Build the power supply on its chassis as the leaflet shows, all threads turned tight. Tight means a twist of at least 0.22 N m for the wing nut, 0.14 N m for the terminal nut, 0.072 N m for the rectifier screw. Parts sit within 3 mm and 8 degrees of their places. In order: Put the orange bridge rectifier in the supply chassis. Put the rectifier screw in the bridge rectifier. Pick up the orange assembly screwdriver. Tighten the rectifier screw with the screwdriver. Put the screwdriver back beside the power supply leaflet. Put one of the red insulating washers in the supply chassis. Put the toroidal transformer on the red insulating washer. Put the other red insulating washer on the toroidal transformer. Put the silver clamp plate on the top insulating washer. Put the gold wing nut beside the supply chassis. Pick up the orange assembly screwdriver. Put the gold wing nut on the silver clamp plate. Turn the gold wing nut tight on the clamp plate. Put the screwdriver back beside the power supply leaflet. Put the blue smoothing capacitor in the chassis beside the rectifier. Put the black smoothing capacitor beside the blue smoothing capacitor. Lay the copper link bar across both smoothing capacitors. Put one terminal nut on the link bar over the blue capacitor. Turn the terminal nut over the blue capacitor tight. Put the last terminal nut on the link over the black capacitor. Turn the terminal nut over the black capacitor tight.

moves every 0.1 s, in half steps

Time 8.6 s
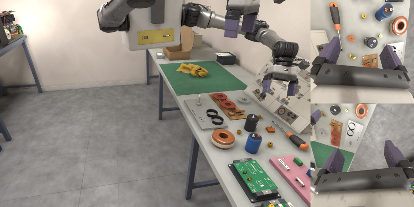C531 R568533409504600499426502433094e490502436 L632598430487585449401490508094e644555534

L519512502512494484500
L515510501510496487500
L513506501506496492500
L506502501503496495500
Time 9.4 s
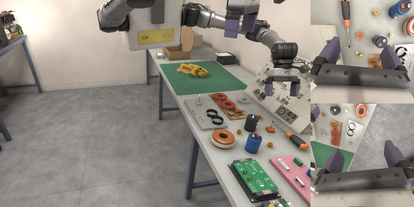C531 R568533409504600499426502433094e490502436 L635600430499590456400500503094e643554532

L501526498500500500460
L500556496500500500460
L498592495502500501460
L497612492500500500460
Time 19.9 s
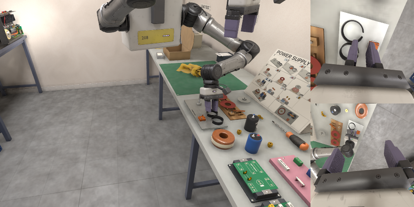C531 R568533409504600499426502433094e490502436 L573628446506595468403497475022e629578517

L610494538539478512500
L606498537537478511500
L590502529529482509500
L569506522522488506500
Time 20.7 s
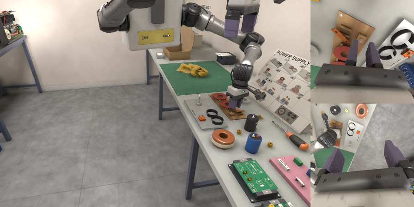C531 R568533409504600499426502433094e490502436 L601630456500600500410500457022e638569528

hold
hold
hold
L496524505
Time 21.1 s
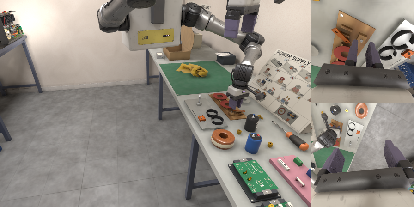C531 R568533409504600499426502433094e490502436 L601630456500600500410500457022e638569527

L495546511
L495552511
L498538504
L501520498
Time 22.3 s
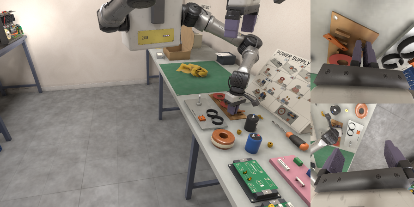C531 R568533409504600499426502433094e490502436 L600639457500600500410500457009e636574528

hold
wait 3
L500480500
L496458498
L473438492500504500500
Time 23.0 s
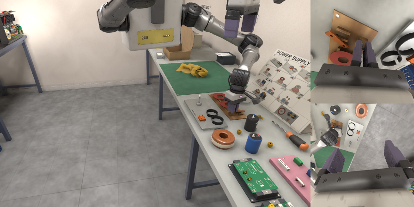C531 R568533409504600499426502433094e490502436 L600635457500600499410500457008e637572528

L442436482502508501500
L407452472502514501500
L386476464500518500500
L374494463500520500500e449520412
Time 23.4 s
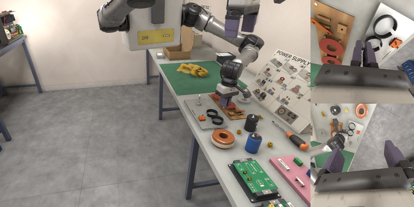C531 R568533409504600499426502433094e490502436 L584625452500600500406500465008e633572517

L376506464500520500500e440520412
L395520469500516500500
L421530476499512502500
L455536488
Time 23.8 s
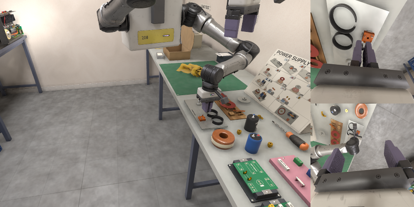C531 R568533409504600499426502433094e490502436 L562629446500600500403500476008e621577502

L482532496500502500500
L497520501
hold
hold
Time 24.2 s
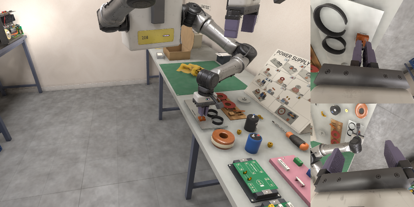C531 R568533409504600499426502433094e490502436 L559633445500600500403500477008e618579501

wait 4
L501504498
L501508498
L500510500
L500508500
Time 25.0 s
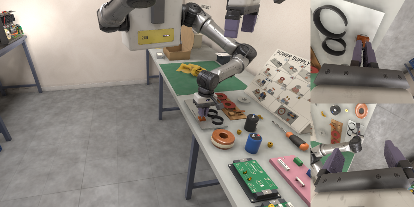C531 R568533409504600499426502433094e490502436 L560634445500600500403500477008e618580502

L500508500500502500500
L500508500
hold
hold
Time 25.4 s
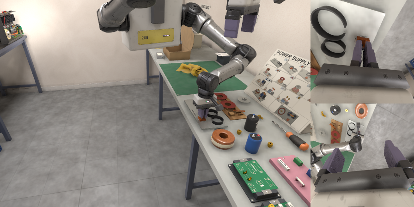C531 R568533409504600499426502433094e490502436 L560636445500600500402500478008e618580502

hold
L500500500500500500510
L500500500500500500509
hold
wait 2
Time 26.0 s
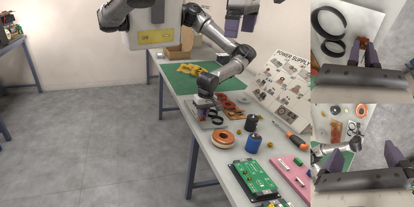C531 R568533409504600499426502433094e490502436 L560636445500600500402500478017e618580502

hold
hold
hold
L503476499498500499535
L508450497497500501500
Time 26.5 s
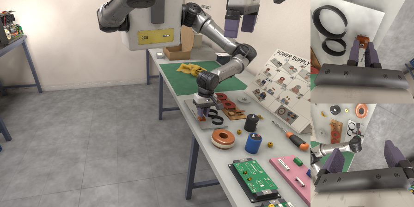C531 R568533409504600499426502433094e490502436 L560633445500600499402500478017e618580502

L535426488494500499500
L563420479492502498500
L592432468487502499500
L610458463486504498500
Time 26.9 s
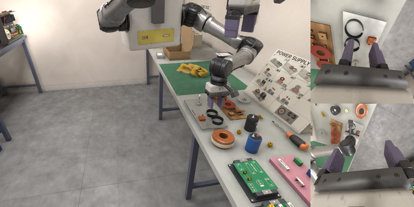C531 R568533409504600499426502433094e490502436 L574618440501600492402499479042e626571505

L621480459484504497500
L623492459484504497500
L626498458481502498500
L626500458481502498500
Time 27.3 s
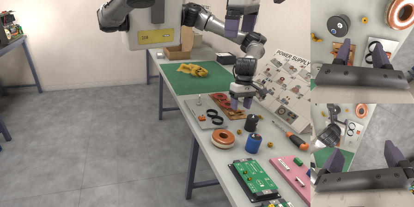C531 R568533409504600499426502433094e490502436 L600617431502598480402498482052e633566513

L626500458482504496500
L624500457482504496500
L624502457482504496500
L623508459482502496500
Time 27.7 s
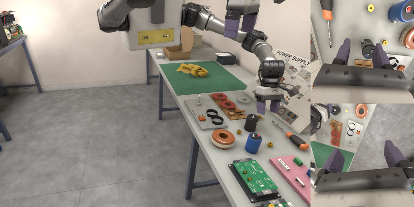C531 R568533409504600499426502433094e490502436 L625617422503595468401498485052e635565517

L619522459485502495500
L611538462486502496500
L582552470488502497500
L552558483490502498500
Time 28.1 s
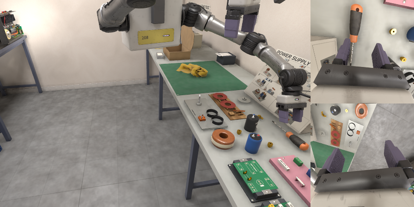C531 R568533409504600499426502433094e490502436 L646624415505591460401499486052e633567514

L522554491
L507540494
L500520496498500499500
hold
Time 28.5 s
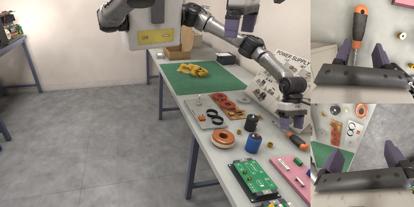C531 R568533409504600499426502433094e490502436 L648631414505591458401500487052e630571512

hold
hold
hold
hold
L510514502
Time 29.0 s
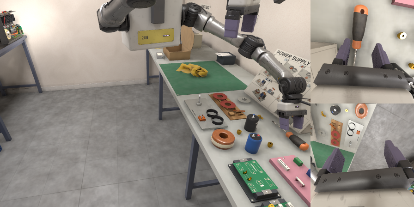C531 R568533409504600499426502433094e490502436 L648631415505591458401500487052e630571512

L521530503500498500500
L519540498
L508538488
L502532486
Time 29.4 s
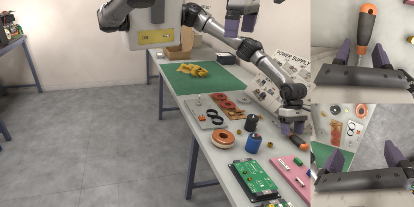C531 R568533409504600499426502433094e490502436 L651639413505591458401499486052e627574509

L501524487
L503514495
L501504498
hold
L500500500500500500462
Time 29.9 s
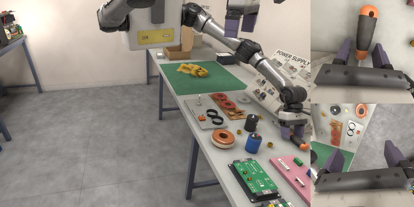C531 R568533409504600499426502433094e490502436 L651641412506591458401500486052e624575506

L500500500
hold
hold
hold
hold
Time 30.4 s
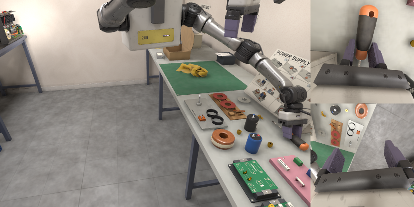C531 R568533409504600499426502433094e490502436 L651641412506591458401500486030e624575506

hold
hold
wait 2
R506514507501482498460 L500480500
R510532516502460496460 L497456501497502501500
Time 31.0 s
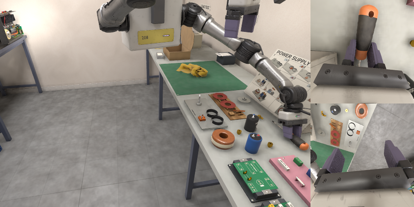C531 R568534410504600499429502430094e490503435 L651640412506591458401500486030e625575506

R514546522501434494460 L485426504488512503500
R517550526500414491500 L467408513475524506500
R517552526499402488460 L437406526460536510500e558482602
R517550526497398488468 L410416535448542511500
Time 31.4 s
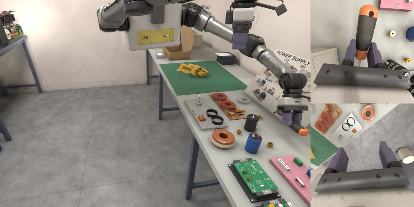C531 R571544415510600503478505403069e488510432 L644623415495583444400495501030e635570520

R516548523494398484500 L394432543439546511500
R514544522494398484500 L386442546433546511500
R513540519492404483500 L392452546433542506500
R513536519492410485500 L398458543434536504500
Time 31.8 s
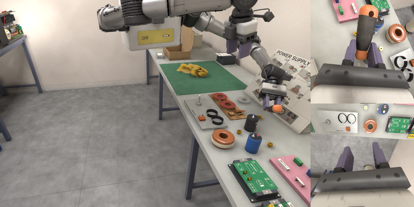C531 R575553419517598508547499412046e487518429 L622611424469551420406497534030e639574542

R512534517490412484500 L400462544437530503500
R512536517487406481500 L394464547437526503500
R513540519486402478500 L402470549444520502500
R512542521484402477500 L421480542457512502500
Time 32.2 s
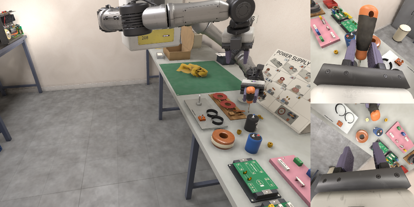C531 R577560423523597513590484460046e486526427 L602604433453514413414513549030e630592555

R515540520481400475500 L443488531471508502500
R517542521479400475500 L462496520482504500500
R516544523478400472500 L477502511489502499500
R517548526478402472500
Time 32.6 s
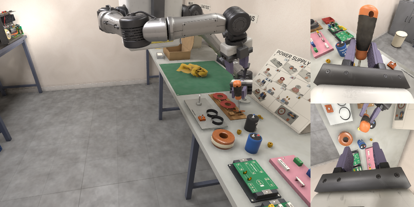C531 R580569428530594517589466530046e486535426 L593603438450501414416521549029e621603560

R516548523477410474500
R518548524479420475500
R515542520482438478500
R510534516485456484500
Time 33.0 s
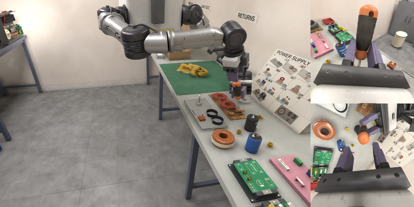C531 R584579432535591522551462577046e486544427 L593603439449501414416521549029e620603560

R506522511491474491500
R504510506497488496500
hold
hold
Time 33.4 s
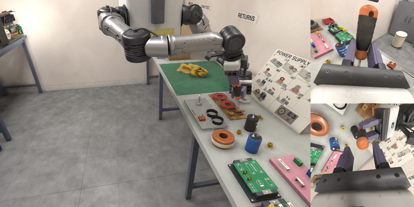C531 R584582434536591523540463584046e486546427 L593603439450501414416521549029e620603560

hold
hold
R509522504
R519546511
R525564516
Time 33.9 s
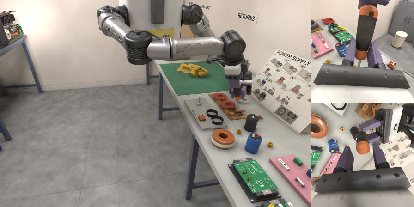C531 R587588435536591523540463584046e488548428 L593603438450501414416521549029e620603560

R525564516
R521552512
R515536509
R507518503
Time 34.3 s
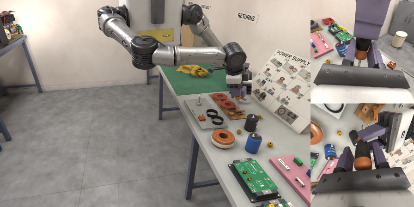C531 R591597437536591523540463584046e492554431 L593603439450501414416521549029e620603560

hold
R500498500498500499500
R500498500498500499460
R500500500500500500460
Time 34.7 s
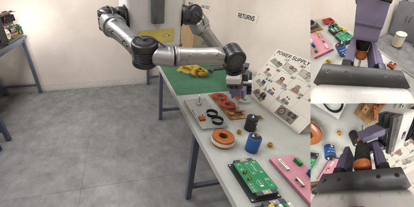C531 R591597437536591522540464584046e493554432 L593603439450501414416521549029e620603560

R500500500500500500460
hold
hold
R500500500500500500462
